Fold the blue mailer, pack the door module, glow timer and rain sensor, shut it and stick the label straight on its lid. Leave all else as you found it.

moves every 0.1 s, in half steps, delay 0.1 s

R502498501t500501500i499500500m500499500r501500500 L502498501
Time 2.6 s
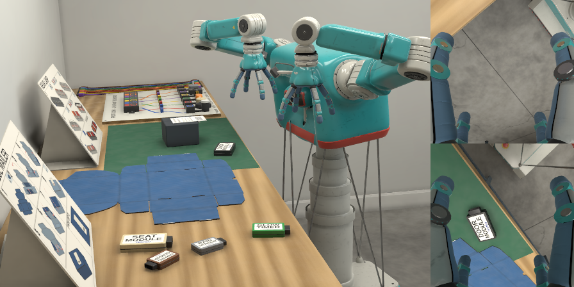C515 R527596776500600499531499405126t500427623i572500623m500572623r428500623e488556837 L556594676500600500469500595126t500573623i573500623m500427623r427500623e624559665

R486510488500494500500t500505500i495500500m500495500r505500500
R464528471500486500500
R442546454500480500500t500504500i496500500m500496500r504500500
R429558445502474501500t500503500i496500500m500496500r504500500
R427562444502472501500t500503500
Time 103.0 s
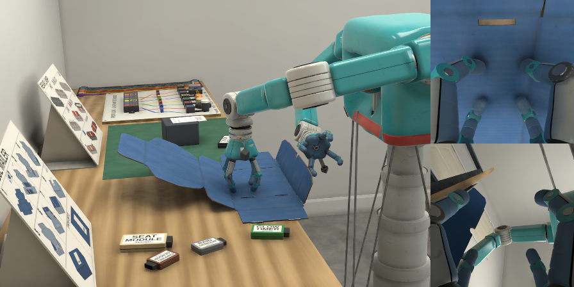C515 R569631707506505400541409498096t500445623i554500623m500554623r445500623e577598826 L512637666501600500434501425059t500536623i534500623m500463623r467500623e548562607

Lr494500501
Li505500501r493500502
Lt500502501r492500502
R492492519501498517500t500508500i492500500m500492500r509500500 Li506500501
R477480557500490543500t500511500i489500500m500489500r512500500 Lr491500502
R463468591499484569500t500510500i489500500m500489500r512500500 Li506500501r490500502
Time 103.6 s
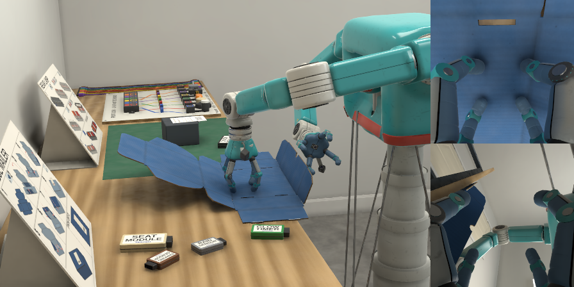C515 R568630711507505400549413499089t500449623i551500623m500551623r448500623e577597827 L512637666501600500434501425059t500536623i536500623m500463623r467500623e548562607

R458462609499480584500t500507500i495500500m500494500r505500500
R455460617500478594500t500504500i495500500m500495500r505500500 Lr489500501
R455462614500478597500t500504500i495500500m500496500r504500500 Lt500503500
R457468589499478595500t500501500i490500499m500490499r510500499e521428526 Lr488500501
R462474554500478597500t500511498i476500494m500476494r523500495
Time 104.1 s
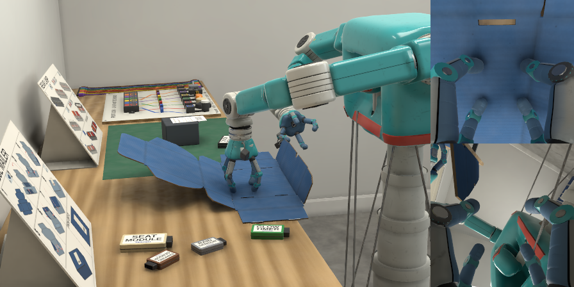C515 R557621740517517403596477513069t500459623i541500623m500541623r459500623e581572840 L512637666501600500434501425060t500537623i537500623m500463623r464500623e548562607

R463480523500480597500t500506500i493500499m500493499r507500499 Lt500502501m500499502r490500502
R463484512500482597500t500500501i506500501m500506501r495500501 Lr491500502
R467488507500482597500t500495501
R468490501502482598500 Lm500498501
R482498483505484597500 Lt500501500
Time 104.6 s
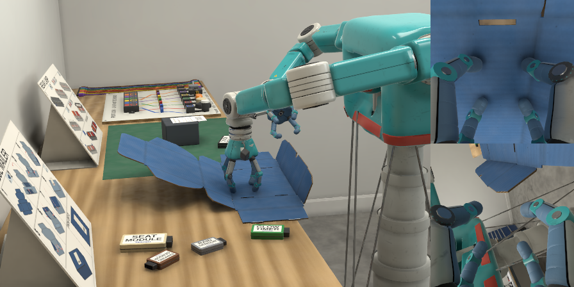C515 R547617746512532406574560530063t500461623i537500623m500537623r463500623e584564842 L513637666501600500434501425060t500538624i539500623m500464624r461500623e548562607

R501508455512486597500r498500500 Li502500501r493500502
R515516435514488591500 Lr494500502
R516518426510488582500 Li501500501
R510510432506490559500 Lt500499500
R500500442503494531500 Lm500498500r495500501
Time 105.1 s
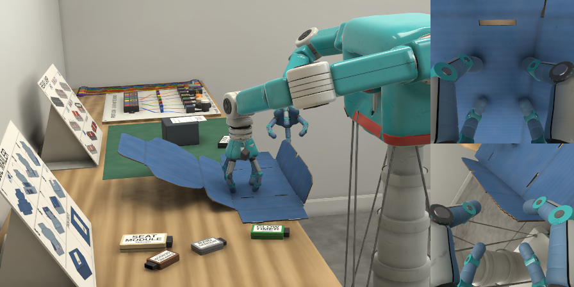C515 R548621730491543410499590543066t500460623i540500623m500540623r461500623e578568839 L513637666501600500434501425061t500538624i538500624m500463624r461500624e548562607

R493496452501498510500 Li501500500r496500501
R480490462502498504500 Li500500501m500498500
R460484473506498502500
R446482476506494502500 Li500500501r497500501
R443482474504490501500 Lt500499499i499500500
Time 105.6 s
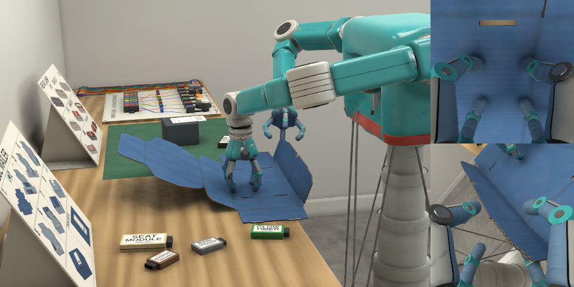C515 R542619721490545411492589546067t500460623i540500623m500540623r461500623e562560831 L513637666501600500434501425061t500537624i538500623m500463623r461500623e548562607

R450484471503486499500m500499500 Lr498500501
R460482463504482501500 Lm500498500r499500501
R473484458506480502500
R483486453506478502500m500497500 Lr500500501
R496488449506476502500 Li498500500
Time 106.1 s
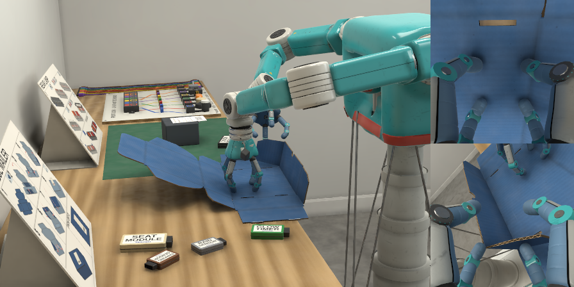C515 R533615712504549413485587548068t500460623i540500623m500541623r460500623e555565824 L513637666501600500434501425060t500536623i538500623m500463623r461500623e548562607

R507490447506476502500
R518494447506476502500m500497499 Lt500500501r501500502
R527500448507474500500 Li497500501
R534506456507474500500 Lm500499501r502500502
R540510462506476502500
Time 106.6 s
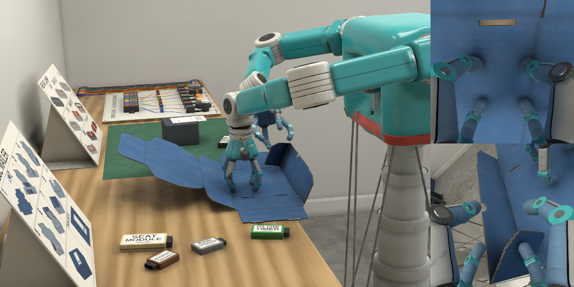C515 R537614698523554419473583548065t500460623i540500623m500539623r460500623e543567811 L513637666501600500434501425061t500537623i538500623m500462623r461500623e548562607

R543516468503476502500 Li496500500m500501500r502500501
R546520475502476501500 Lr503500501
R537520484501482498500m500500501
R522512493501490498500 Li495500500
R495498504500504500500m500501501 Lm500501500r504500501
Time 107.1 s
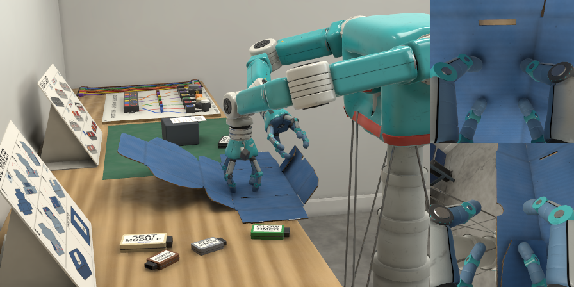C515 R548619692538557427463582544064t500460623i540500623m500538623r460500623e539571801 L513637666501600500434501425061t500536624i539500623m500462623r461500623e548562607

R468480515497518501500
R452468533496528499500m500502500 Li494500500
R451468552494536498500m500502500
R462478564492540497500 Lr505500501
R476486568491538496500 Li493500499r505500500
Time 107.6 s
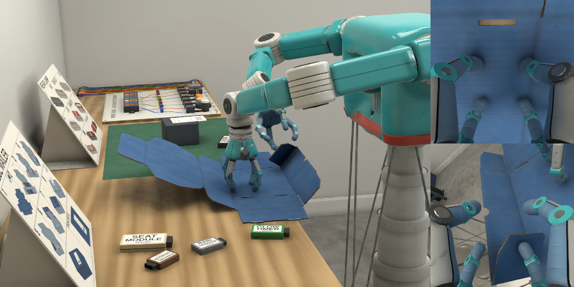C515 R538613702518553417476584549066t500460623i540500623m500539623r460500623e546566814 L512637666501600500434501425060t500536624i538500623m500463623r462500624e548562607

R488492554492526497500
R495496526496512499500 Li493500499r506500500
Li497500500
Li503500500
Li504500501r506500500
R500504522496502495500e521510519 Lt500501499i504500500
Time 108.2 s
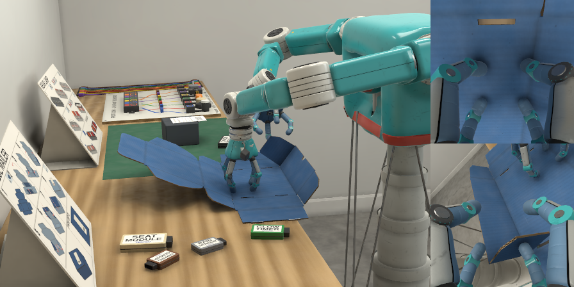C515 R536612709508550414483586548066t500460623i540500623m500540623r460500623e552564822 L512637666500600500434501425060t500536623i532500623m500463623r462500623e548562607

R501510563488506485500e565536551 Li504500500
R503516596480508477500e599552568 Lr507500500
R506518610475510473500 Li504500501
R502518612476510472500
R487514606481514468500 Li503500501
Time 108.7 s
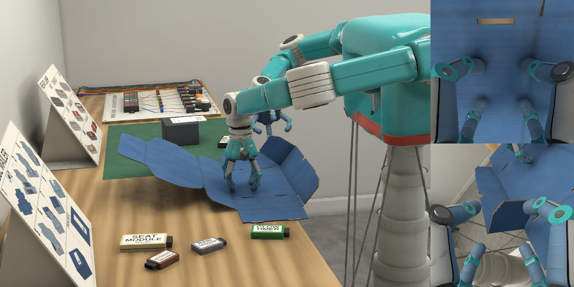C515 R537615727510536407499593536066t500460623i540500623m500540623r460500623e570573834 L512637666501600501434501425061t500537622i536500622m500463623r463500623e548562607

R459510593489518466500 Li504500501
R416502557504520465500 Lr507500500
R381498524519522460500
R371500488523522448500
R376506465521522437500 Li504500501
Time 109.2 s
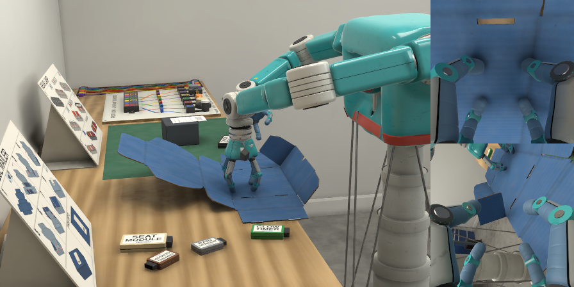C515 R520616747504531405534589531066t500460623i540500623m500540623r460500623e574573836 L512637666501600501434501425061t500537622i536500623m500463623r463500623e548562607

R384514447516520426500
R391520437512522421500e391508393 Lt500499501i505500502
R407524438511520430500
R429526448510516446500 Lr507500500
R462530463504510469500
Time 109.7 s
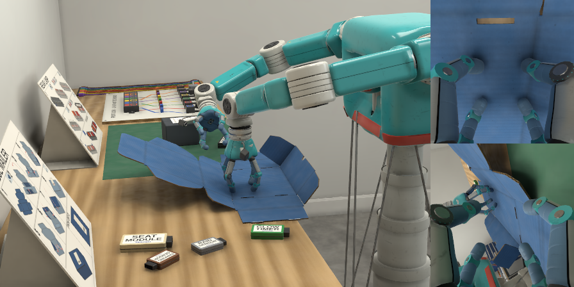C515 R489621732512540409587540529066t500460623i540500623m500540623r460500623e543576806 L512637666501600500434501425060t500537623i536500623m500463623r463500623e548562607

R488526478
R500516493 Li505500502
R499504497502502501500 Li506500501
hold
R500498500
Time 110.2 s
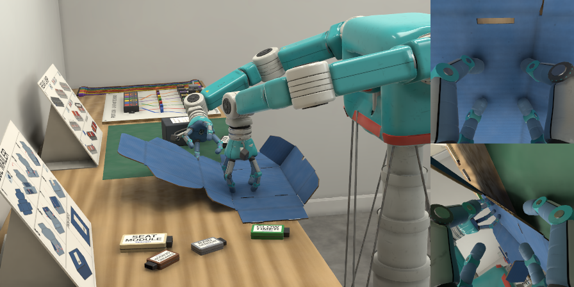C515 R486626728512540409591532526066t500460623i540500623m500540623r460500623e541578802 L512637666501600500434501425060t500537623i536500623m500463623r463500623e548562607

hold
Lt500500499
R502498501
hold
Li506500501
Li507500501
Lt500500501
hold
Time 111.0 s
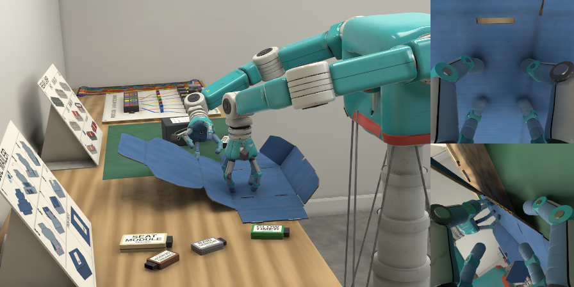C515 R486626728512540409591532526066t500460623i540500623m500540623r460500623e542578803 L512637666501600500434501425060t500537623i536500623m500463623r463500623e548562607

R504498491 Lm500499500
R506498473
R509494461 Li507500502
R514488457 Lm500499501
R522476467497504501500
R529458481493506500500
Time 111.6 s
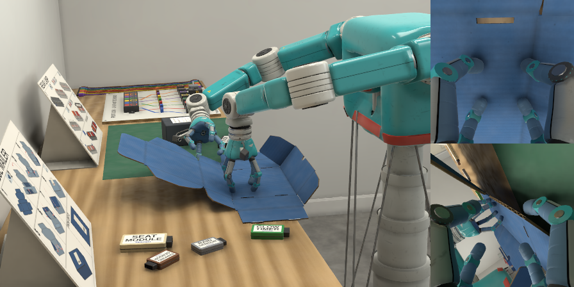C515 R488625721512540409591532526066t500460623i540500623m500540623r460500623e541578802 L512637666501600500434501425060t500537623i537500623m500463623r463500623e548562607

R531450490492508497500
R530452484493508493500i498500500
R528458473495508489500
R522466464499508490500 Li507500501m500499500
R516474455502508489500i496500499 Lr505500500
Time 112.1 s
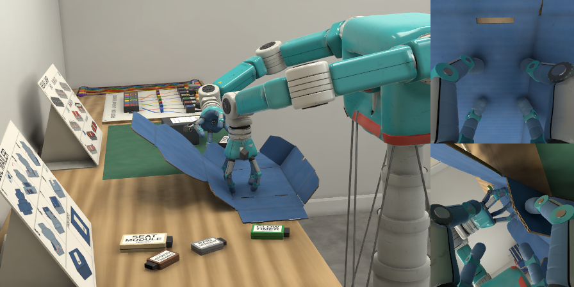C515 R495615716507535406594529518066t500460623i542500623m500540623r460500623e545573810 L512637666501600500434501425060t500537623i537500623m500463623r464500623e548562607

R511480452505508489500i496500499
R507488447508512488500i495500499
R503496442509518489500
R501508441512520493500i496500500 Lt500500499
R499516444513522499500
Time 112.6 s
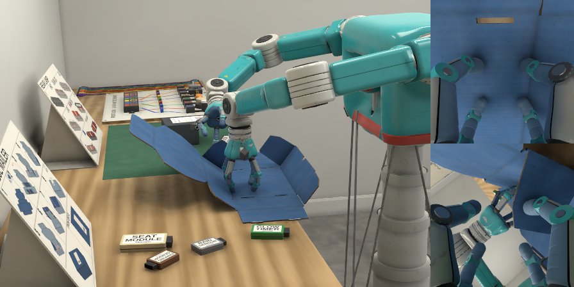C515 R498611703501539408598518508066t500460623i539500623m500540623r460500623e540567806 L512637666501600500434501425060t500537623i537500623m500463623r464500623e548562607

R495524451513520499500
R492528454513518499500i500500501 Lr504500500
R488532463513516499500i501500501
R487536469512514501500i502500501
R489530481510510499500i503500500
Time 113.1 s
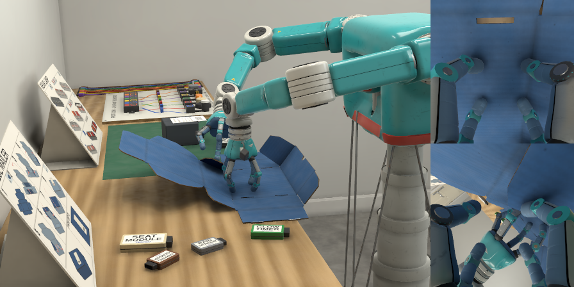C515 R495619690484551415598517492066t500460623i536500623m500540623r460500623e533559791 L512637666501600500434501425060t500537622i537500623m500463623r464500623e548562607

R496512492i503500500
R504488508497496501500i503500500
R513464523490488501500i503500500
R516454544484480502500i503500500
R511454563482474502500 Lr503500500
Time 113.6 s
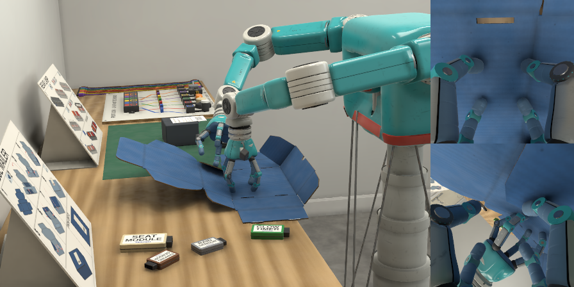C515 R495619690485551415598517493066t500460623i539500623m500540623r460500623e533559793 L512637666501600500434501425060t500537622i537500623m500463623r464500623e548562607

R503466574481472504500e537546563
R496476574483472508500i500500501e532542546 Li508500501
R497486555486478507500i499500500e523532527 Lt500500501
R498494528i499500500
Lr503500501
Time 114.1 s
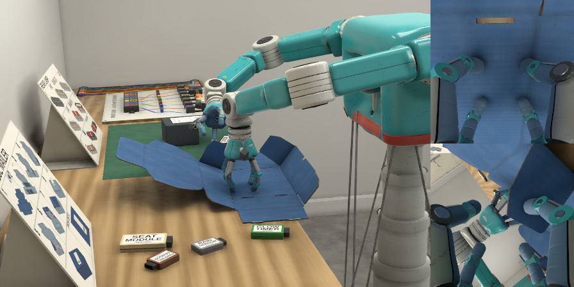C515 R497611708504537407597522513066t500460623i540500623m500540623r460500623e542570808 L512637666501600500434501425060t500537623i537500623m500463623r464500623e548562607

hold
hold
Li506500502
hold
R501500496 Lr502500501
hold
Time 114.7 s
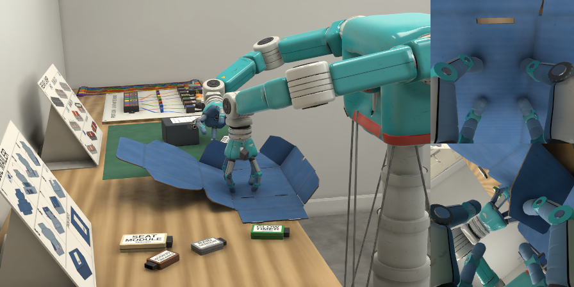C515 R497611708505536407597522513066t500460623i540500623m500540623r460500623e542570808 L512637666501600500434501425060t500537623i538500623m500463623r464500623e548562607

R499498497
hold
Li505500502
hold
R501498498500498500500e506520502 Li505500501
Re512538501
R500498500500500500500e516546501 Lm500501500
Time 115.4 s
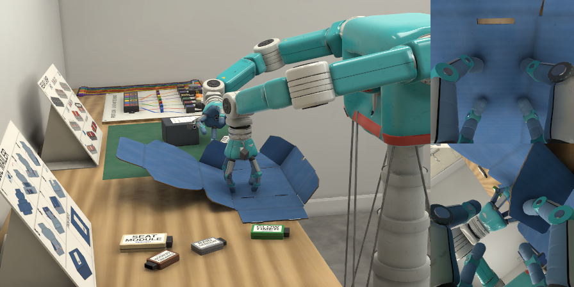C515 R497611708506536407597522514066t500460623i540500623m500540623r460500623e542572808 L512637666501600500434501425061t500537623i537500623m500463623r463500623e548562607

Re517546499
Re517548497 Lr502500500
Re517550492
Re518550491
Re517552485
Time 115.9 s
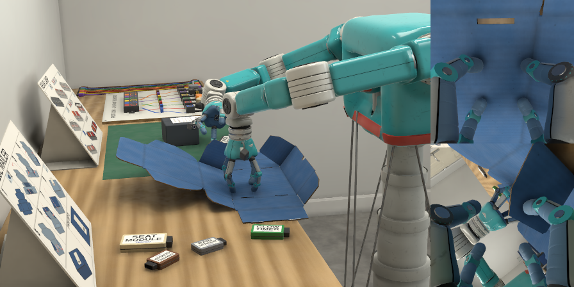C515 R497611708505536407597522514066t500460623i540500623m500540623r460500623e547584807 L512637666501600500434501425061t500537623i537500623m500463623r463500623e548562607

R502496501t500503500i497500500m500497500r503500500e519548486 L506516494t500503500i508500501m500498500r499500501
R510480521t500508499i488500498m500488498r512500498e521522512 L504508493498498499500t500504500
R526464544503500499500t500520494i472500491m500472491r528500491e527498539 L503500495499496502500i509500501m500497500r498500501
R554464556516504494500t500529488i460500481m500460481r540500481e534468568 L504492491503496502500r498500501
R581472554529508488500t500495501i507500502m500507502r492500502 L506484484509498504500i506500500m500499500r498500500
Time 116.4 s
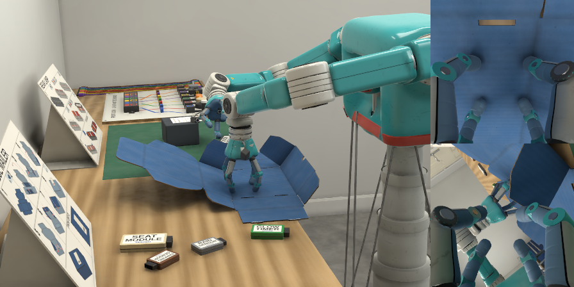C515 R500607714505538408597521514037t500473620i523500619m500523619r477500619e552592809 L512637666500600500435500424066t500540623i542500624m500461623r462500624e548562607

R605482551544510481500t500485505 L513482470521498504500t500499500i500500499
R615492541554514476500i527500510 L519488460528498504500i496500499
R592496511555526472500m500514503 L519492465525500502500i495500500
R560496482552538472500 L512494479516500501500i496500500
R533496462551548471500 L506496492
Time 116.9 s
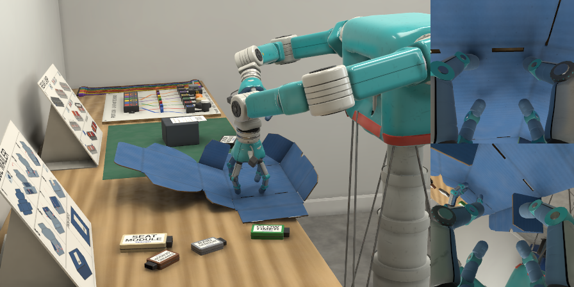C515 R525605723502574432600497500058t500464623i535500623m500535623r464500623e557570826 L516634658498598519435513425066t500540623i542500623m500460623r461500624e555562591

R517496449549554473500
R511496437549560473500
R510496432552566472500
R503504427551566474500
R492516422544562481500
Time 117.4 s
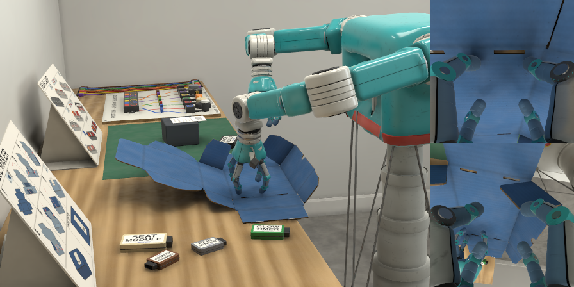C515 R529605709498597474582487445060t500463623i536500623m500537623r463500623e536560800 L516634658498598520436514425066t500539623i540500623m500460623r461500624e556562589

R482530423534556489500
R475542426525548495500
R472554438516534498500
R470568458507518500500
R474574478
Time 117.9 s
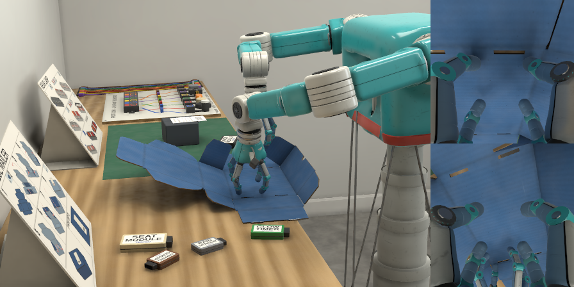C515 R522616691500600500551500414060t500463623i536500623m500537623r463500623e529560765 L516634658498598520436514425066t500539623i540500623m500460623r461500624e556562589

R477570487
R485560490 L503492495
R493548493 L509482487
R499536497500500500500 L514470471502500501500
R501526498501500498500 L524462449506500502500
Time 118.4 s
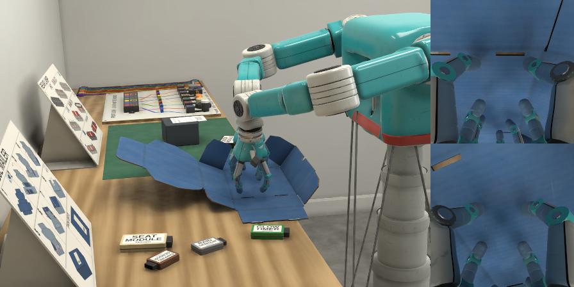C515 R517633688500600500550500413060t500463623i536500623m500537623r463500623e531570759 L517632656498598521436514425066t500539623i540500623m500460623r460500624e557561587

R501520498504500498500 L534464424511502502500
R503514499 L541474400519508503500
R503518502 L531482393527520511500
L513486405532538521500
R503518502502500497500 L500488421533552529500e587520445
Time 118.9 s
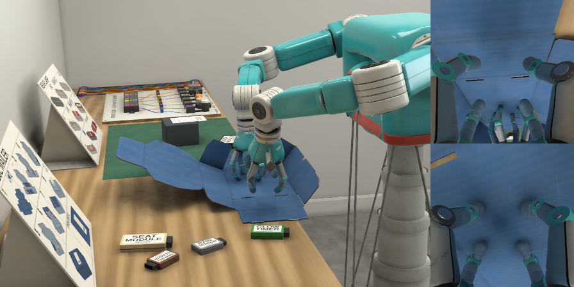C515 R517636688501600501550501413060t500463623i537500623m500536623r464500622e531571757 L525624633494593537427522435066t500539623i540500623m500460623r460500624e576557566

L493490428535558533500e572550464
Rr498500502 L491490427536560536500e558580481
L503490435534562542500e553576490
Rm500501501 L526490450529564553500e558554488
L549490466525564567500e573528481
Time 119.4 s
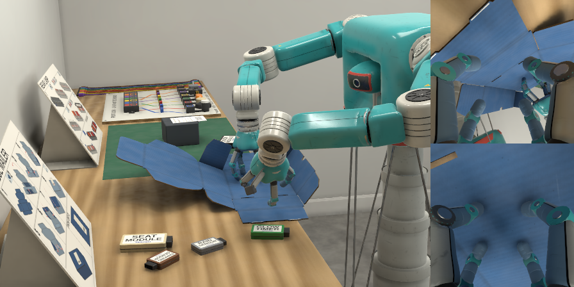C515 R517636687501600501550501413060t500463623i537500623m500536623r464500622e531571757 L525621615495573568401504488066t500539623i540500623m500460623r460500624e595570558

Rr497500503 L568492481522560575500e584516479
L578494492519556580500e590518484
Rr496500503 L579496500515552582500
Ri499500500 L573504513507546584500
L566516534496534589500
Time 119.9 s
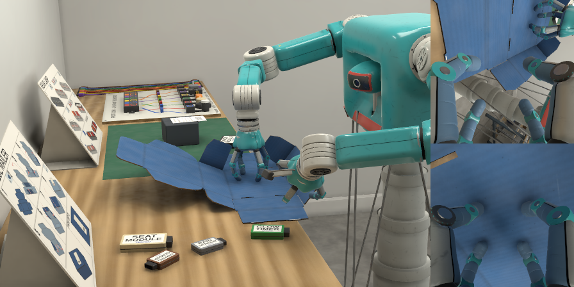C515 R517635687501600501550500413059t500463623i537500623m500536623r465500623e531571757 L544619612489553584429437531066t500539623i540500623m500460623r460500624e617576553

Rm500502501r495500503 L559524552488524593500
L556528559486520596500
Rr494500503 L551528556487518592500
Rr494500502 L548526551489514582500
L535518538492510559500
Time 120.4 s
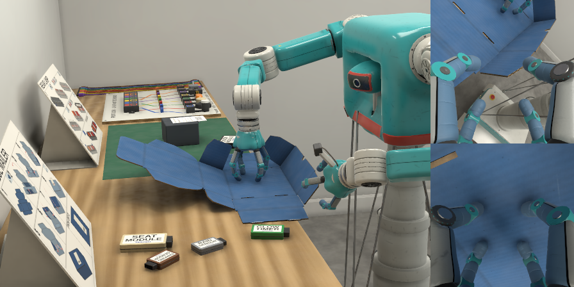C515 R517635687500600501550500413060t500463623i537500623m500536623r465500623e531571757 L559625626464542584506412547066t500539623i540500623m500460623r460500624e642587558

Rr493500502 L517510518494506530500
L502502504
Rr493500502
hold
Rm500503500r492500502
hold
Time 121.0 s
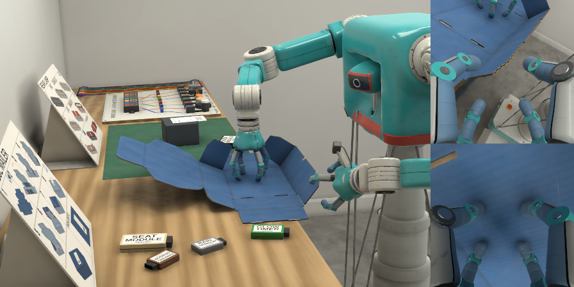C515 R517635687500600501549500413060t500463623i536500623m500536623r464500623e531571757 L562627630459536584526417549066t500539623i540500623m500460623r460500624e651594564

L497500501
Rr491500503
L498500499
Rm500502501 L498500499
hold
R502518504i501500500r491500503 L498498503
L493494517
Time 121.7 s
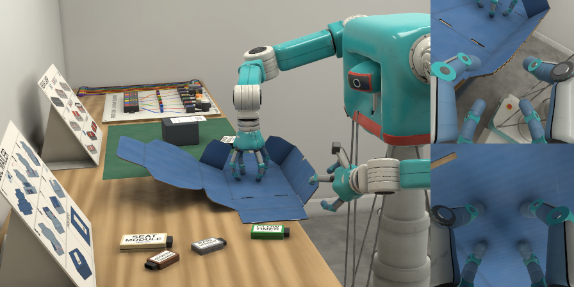C515 R517635687500600501550500413060t500463623i536500623m500537623r464500623e531571757 L562627630459536584525416549066t500539623i540500623m500460623r460500624e651594564

L487490534501500498500
Rr490500503 L476484544501500496500
L468478541499502494500
Rm500501501 L458470527497506498500
L448462516496510499500
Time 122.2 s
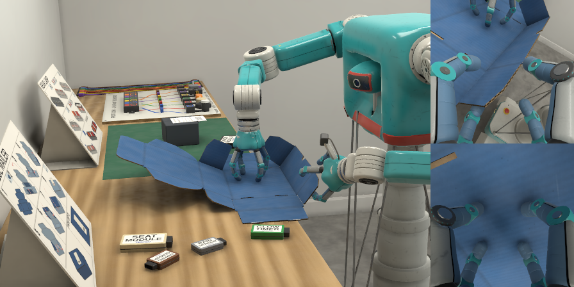C515 R517635687500600500550500413060t500463623i537500623m500537623r464500623e531571757 L556624639461538584524416549066t500539623i540500623m500460623r460500624e642594561

L448464513494512498500
Rr489500502 L455468520493514500500
L464474532491516499500
L472478539488518499500m500502500
L480484544488518499500
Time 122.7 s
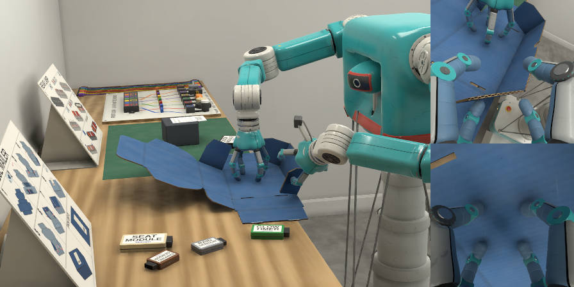C515 R517635687500600500549500413060t500463623i537500623m500537623r464500623e531571757 L545616645473544585530419551067t500539623i540500623m500459623r460500624e622593559

R504518505m500501500 L487488549488520499500m500503500
L494494552487522498500
L502500552486522500500
L510508553486522500500m500503500
L517512550487522498500
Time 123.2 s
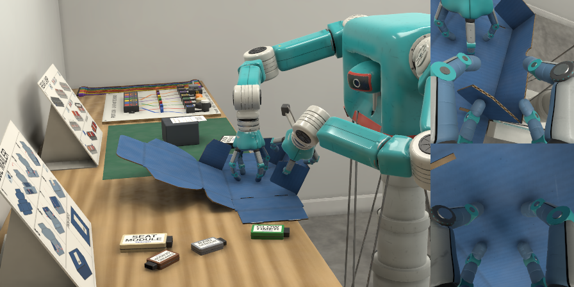C515 R517635687500600500550500413060t500463623i537500623m500537623r463500623e531571757 L544615658489555583540426554066t500539623i540500623m500460623r460500624e603593563

L522518543489522498500
L524522536491520499500
Rm500500501 L527524528491518499500
L527522521493518500500
L513510509
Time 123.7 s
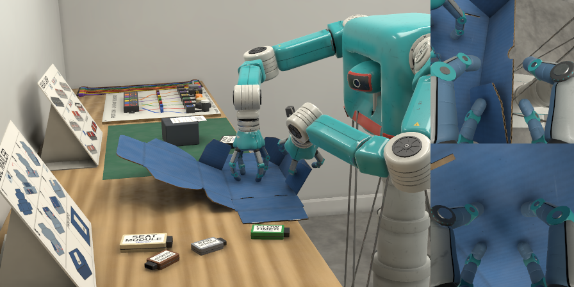C515 R517635687500600500550500413060t500463623i537500623m500537623r463500623e531571757 L552621668507564577551432552064t500539623i540500623m500462623r460500624e592596570

Rr490500503 L494496494501496498500
L475478476507482500500m500500499
Rr491500503 L465466459513474502500m500499500
L466466439519468501500
L478476425522464500500m500498500
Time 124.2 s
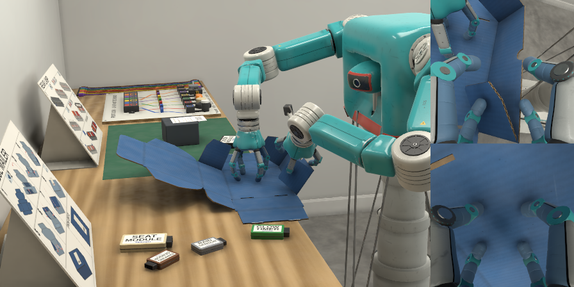C515 R517635687500600500549500413060t500463623i537500623m500537623r462500623e531571757 L547617663496558581544428554064t500539623i540500623m500462623r460500624e596595567

L502486415519470501500
Rm500500499 L526496414516480501500m500499500
L548520436519492501500
L563546463523502501500
Rr492500502 L572568486531506501500
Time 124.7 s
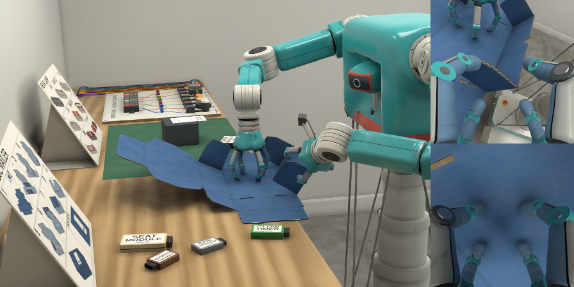C515 R517635687500600500550500413060t500463623i537500623m500537623r462500623e531571757 L552617643480543588534419547066t500539623i540500623m500460623r460500623e622591558

L575580500538510501500
L570578511538510501500
Rr493500502 L560570521533510501500
Rm500500501r494500503 L538548544521506502500
L513520567510504499500
